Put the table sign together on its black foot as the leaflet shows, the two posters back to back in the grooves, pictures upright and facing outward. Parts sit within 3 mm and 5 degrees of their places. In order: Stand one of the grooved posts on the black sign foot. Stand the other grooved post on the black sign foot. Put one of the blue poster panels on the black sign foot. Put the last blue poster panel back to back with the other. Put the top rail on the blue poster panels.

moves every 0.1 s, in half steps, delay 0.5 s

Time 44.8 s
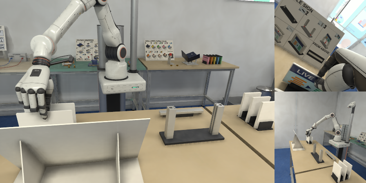C521 R410590408501600493508493401000t522558676i524576678m509562602r486557590l470556581e445471518

R519414504m500500496r499501496l500501497
R543412507m500500496l500501497
R565418508
R582430512m500501497r500502498l500501498
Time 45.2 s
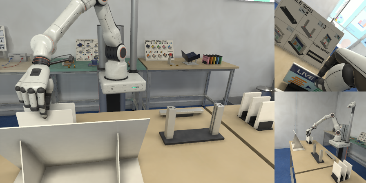C521 R410589408501600493509493401000t521558676i523576678m509562597r486558586l470557578e446470519

R591440512
R595452513
R599458513500498500500
R599464513
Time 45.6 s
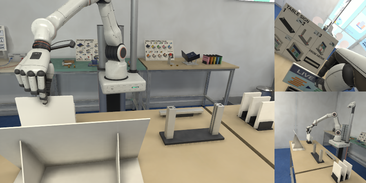C521 R415572409501600493508492401000t521558676i523576678m509562592r486559582l469559574e452466527

R602468512
R604472513
R604474513
R604476513
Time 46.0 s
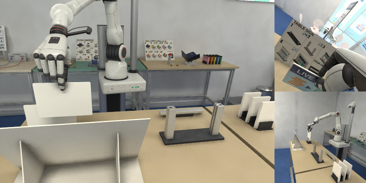C521 R434558411501600493508493401000t521558676i523576678m509563590r486560580l469560572e461462539

R604478513
R604480513
R604484513
R604484513
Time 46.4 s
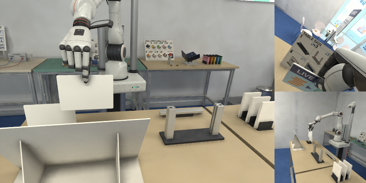C521 R459551414500600492509492401000t521558676i523576678m509563589r486560580l469560572e466461550

R604484513498500499500
R604484513
R606486514
R604488513
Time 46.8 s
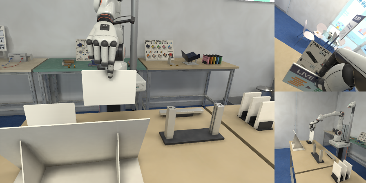C521 R479547416500600493509493401000t521558676i523576678m509563589r486560580l469560572e466461554

R604490513
R604490513
R606490514499498497500
R604492513
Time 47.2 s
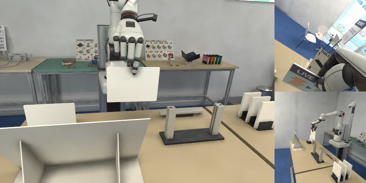C521 R503544419499600492508492401000t521558676i523576678m509563589r486560580l469560572e466461554

R602494512
R604498513
R603502515
R591508512t506537483m500501499r499501499
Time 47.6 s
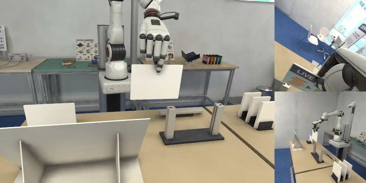C521 R526542422500600492508492401000t521558676i523576678m509563589r486560580l469560572e469461548

R577514511
R553520508
R529522506
R508514502
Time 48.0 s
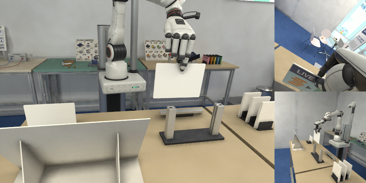C521 R550541425500600492509492401000t521558676i523576678m509563589r486560580l469560572e476462541

hold
hold
hold
hold
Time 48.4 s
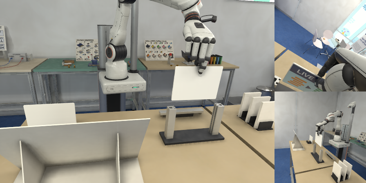C521 R567544427500600492509492401000t521558676i523576678m509565589r485561579l469560572e485465535

R495498501
R492498502
hold
hold
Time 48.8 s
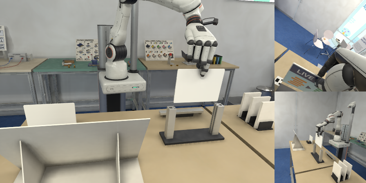C521 R569546427501600492509492401000t521558676i523576678m509565589r485561579l469560572e486465534

R497496501
hold
hold
R498500503500500493500
R499504506500502488500
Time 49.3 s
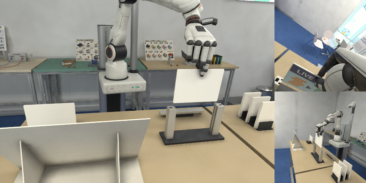C521 R568546427501600492509492401000t521558676i523576678m509565589r485561579l469560572e485465534

R499508506501502487500
R499512506503500488500
R498516503
R495514501
R488506500
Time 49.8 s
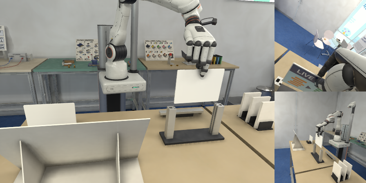C521 R569547427504600492509492401000t521558676i523576678m509565589r485561579l469560572e485465535

R484500500
hold
R492496505499500502500
R496496507
